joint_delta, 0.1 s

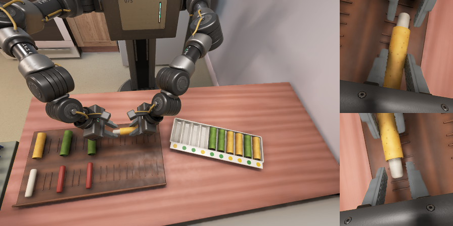R joints 108 30 -116 76 -50 37 -119, 642 -189 92, 4 50 -87, 100 -7 0, 31. L joints 103 -7 -119 49 -35 45 -102, 648 -117 91, -4 -57 -82, -100 7 0, 27. Torso joints 654. Base. Camera 932 -93 725, -46 19 -87, 21 97 10

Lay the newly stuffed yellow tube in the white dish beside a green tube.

R496520488500502505477500 L500500500500500500500497 B500500500
